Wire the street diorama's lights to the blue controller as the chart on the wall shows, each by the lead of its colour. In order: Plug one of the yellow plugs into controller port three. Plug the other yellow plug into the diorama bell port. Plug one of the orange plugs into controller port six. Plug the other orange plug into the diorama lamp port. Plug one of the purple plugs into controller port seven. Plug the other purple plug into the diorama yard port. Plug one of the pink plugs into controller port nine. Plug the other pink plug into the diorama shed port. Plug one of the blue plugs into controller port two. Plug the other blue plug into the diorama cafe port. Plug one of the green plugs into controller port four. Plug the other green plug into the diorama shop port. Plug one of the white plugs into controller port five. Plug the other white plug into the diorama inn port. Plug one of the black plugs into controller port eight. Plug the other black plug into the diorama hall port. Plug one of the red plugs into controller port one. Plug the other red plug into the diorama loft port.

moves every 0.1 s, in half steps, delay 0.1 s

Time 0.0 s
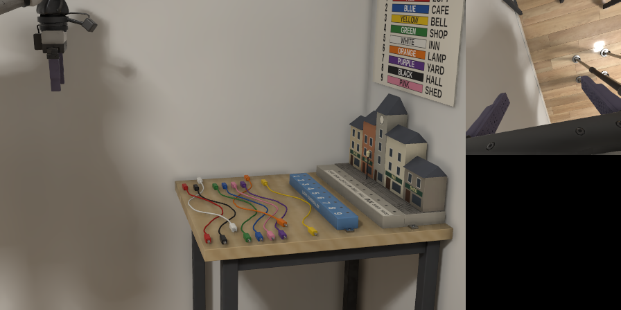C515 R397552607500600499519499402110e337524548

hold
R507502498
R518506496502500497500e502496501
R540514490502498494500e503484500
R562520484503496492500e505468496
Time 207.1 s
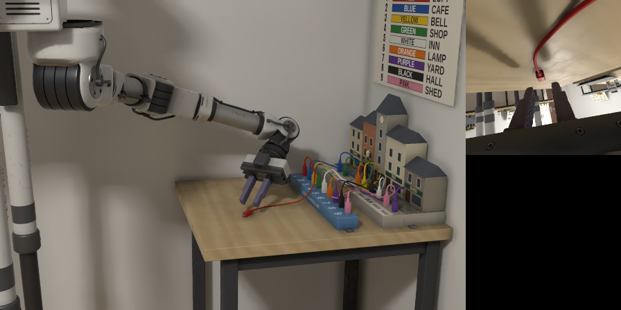C515 R509621598459559431586500450019e452557612

R498522499501504498500
R500520500
R501512498
R500504500
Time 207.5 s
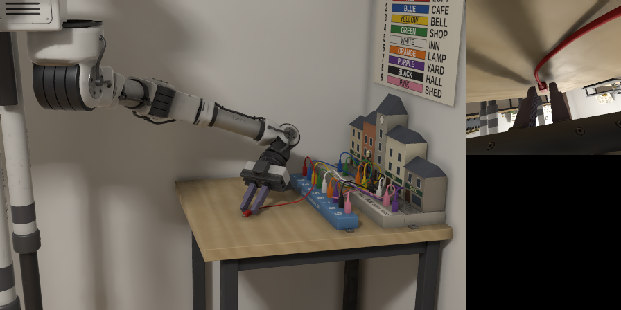C515 R509626598458560432585500447019e453559611

hold
R500502500500500500481
hold
hold
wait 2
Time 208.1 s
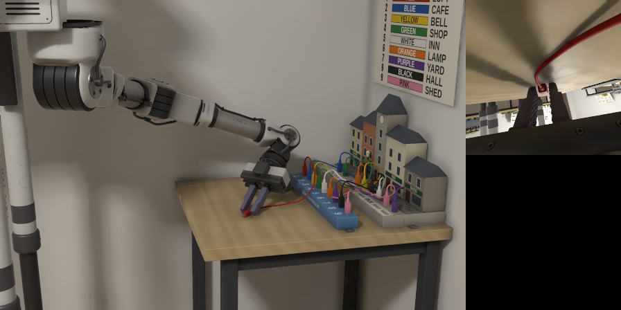C515 R509626598458560432585500447012e453559611

hold
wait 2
R502470501505502496500
R506436506509504489500e478452519
R522414524514508478500e485436519
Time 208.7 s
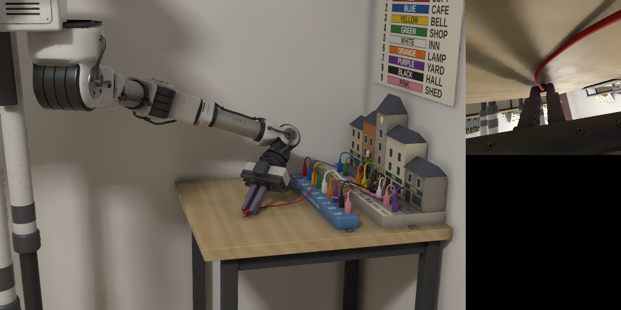C515 R509624598458562433585500447011e452558611

R541412544519514472500e498430511
R555420558524516468500e509434504
R561428564524516468500e516440498
R560432566524516468500e518446498
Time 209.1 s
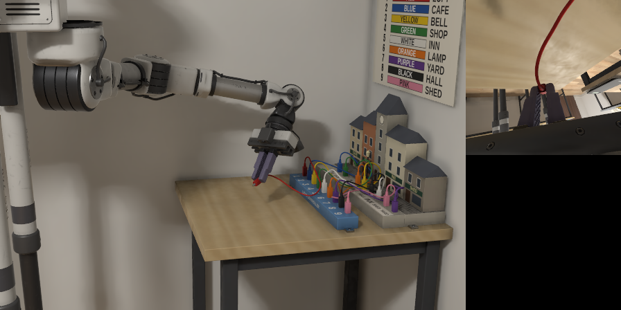C515 R517606606466577446579492439011e451544614

R561434567524516468500e516452494
R561434567525516466500e518452495
R564438563525514466500e512458493
R571446559525514466500e523466491
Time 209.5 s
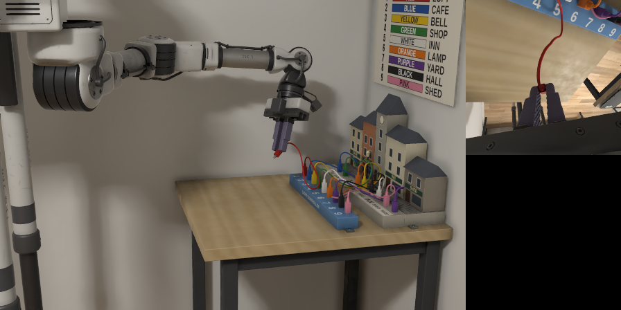C515 R530592620482592464568485428011e455533613

R580456557524516468500e532474485
R589468551524516468500e535486483
R593474544523516465500e534492484
R595480541523516465500e535496483
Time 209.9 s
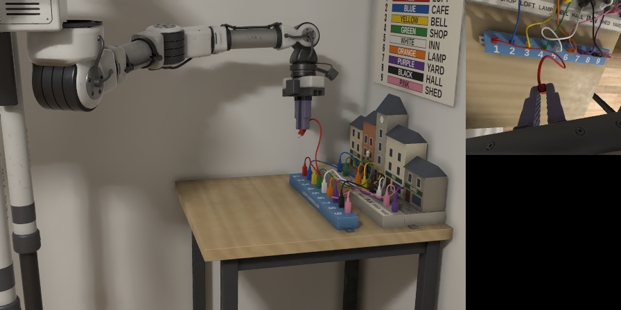C515 R547582632502598482555484418011e462527610

R596482544525514466500
R597486542525514466500
R592496539525516466500
R575530532525516466500
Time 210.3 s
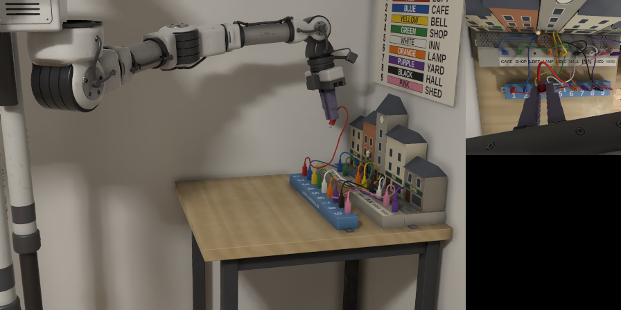C515 R567577641525597497541487410011e471527605

R552568522523514465500e467546521
R528598511523514465500
R509608501522514467500
R503610495515510477500
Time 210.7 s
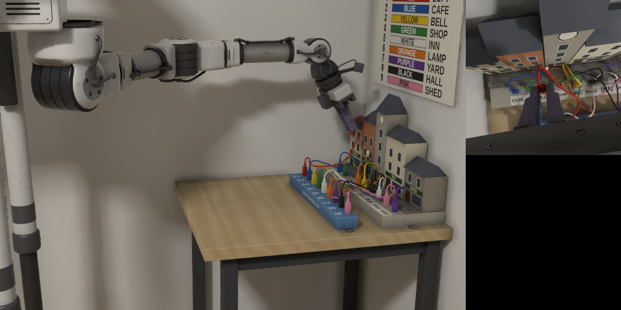C515 R579589647548587509527495404011e467536608

R503602495506506487500e482558502
R502578497
R498548499501500498500
R498522499
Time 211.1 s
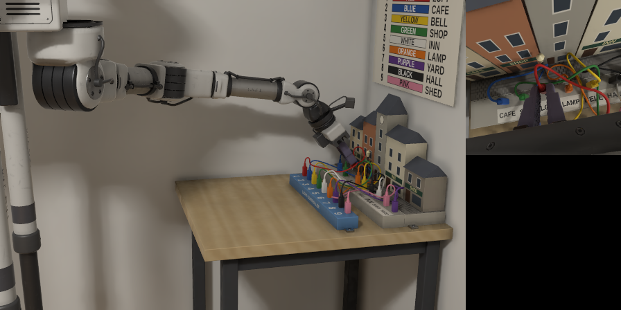C515 R580609646559580512522499402011e461549610

hold
R500502500
hold
hold
R497506501
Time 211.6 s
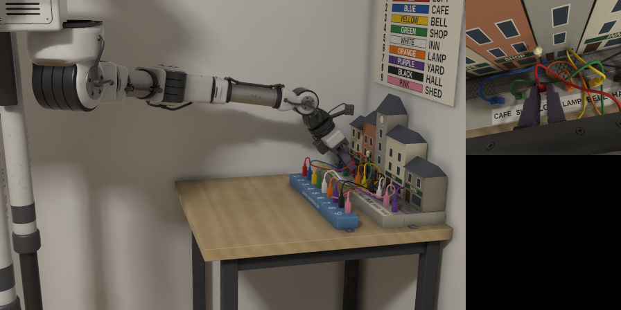C515 R580612646559580513522500402011e461550610

R496512502
R496518502
R500520500
R500520500
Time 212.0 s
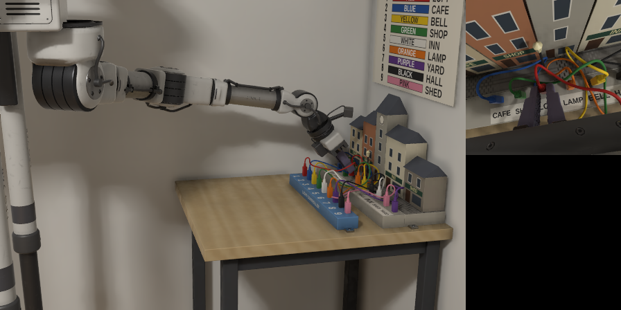C515 R579615646559580513522500402011e460552610

R500520500
R500524500
R500530500
hold
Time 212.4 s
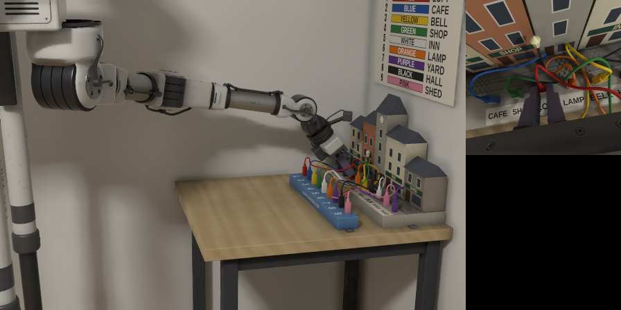C515 R579617646560579513522500402011e461554609

R499522502
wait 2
R499512502
R499502502499500504510
hold
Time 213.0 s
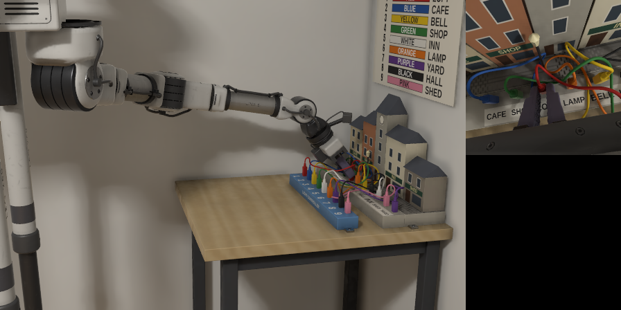C515 R579618646560579513522500402011e460554609

R499500502
hold
hold
hold
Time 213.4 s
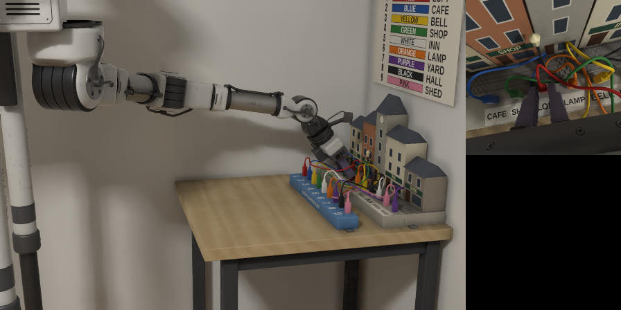C515 R579618646559580513522500402021e461554609

R497496498
R484480495e480478513
R468458494
R453438488498500499500
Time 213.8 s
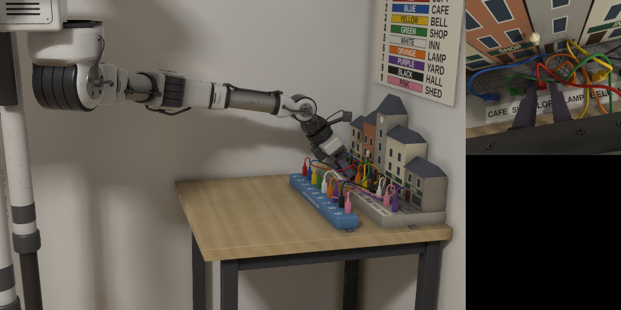C515 R578616646559580513522500402021e459552610

R440428482497498498529
R433432470495494497500e414454525
R428440460493492496500e409458519
R428450450493490493500e407466513
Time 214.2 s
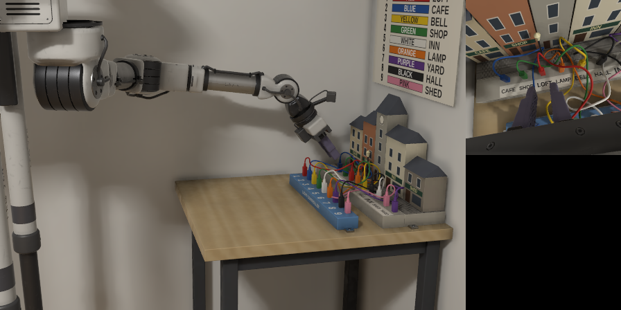C515 R566602642560579513524498403026e443543616

R426456444493490493500e411470508
R426464442492490495500e412478502
R426460442492490495500e416478497
R431464445492490495500e421480493
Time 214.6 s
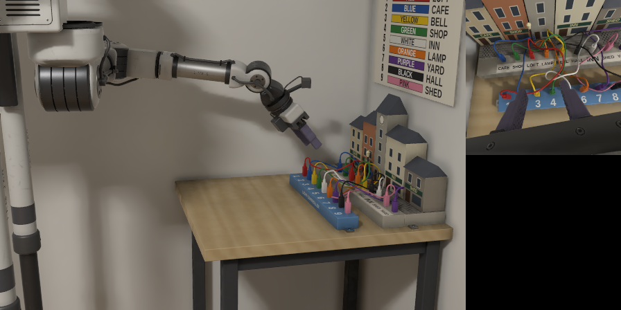C515 R550592631562577514531491405050e424537618

R438470452492492495500e432484491
R455478463495494497500e451490491
R472482477497496498500
R486494488
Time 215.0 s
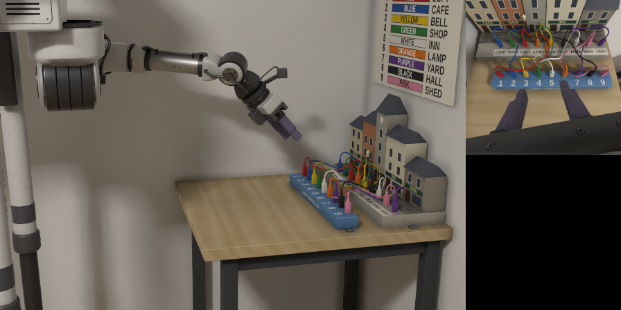C515 R537586621564575514537486408050e409533617

hold
hold
hold
hold
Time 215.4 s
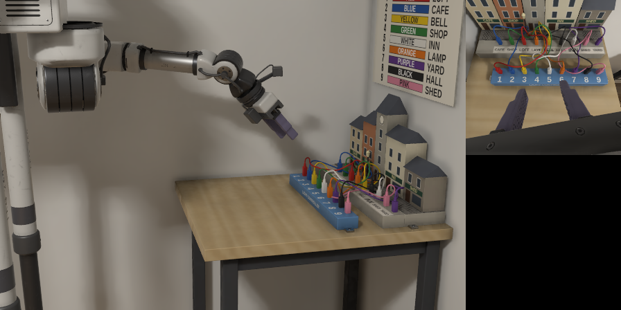C515 R535585619565575514538485409050e407533616

hold
hold
hold
hold
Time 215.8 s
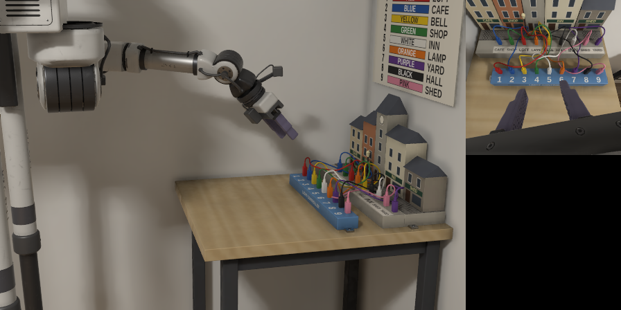C515 R535585619565575514537485409050e407533616

hold
hold
hold
hold
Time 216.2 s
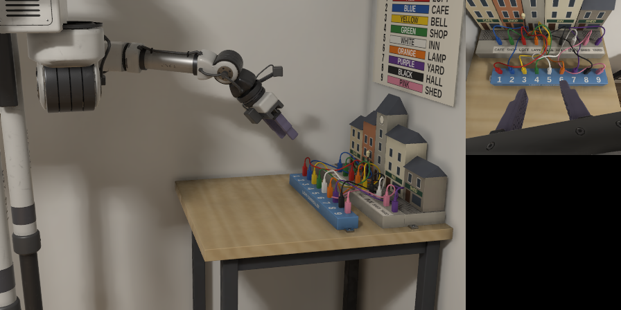C515 R535585619565575514537485409050e407533616

done
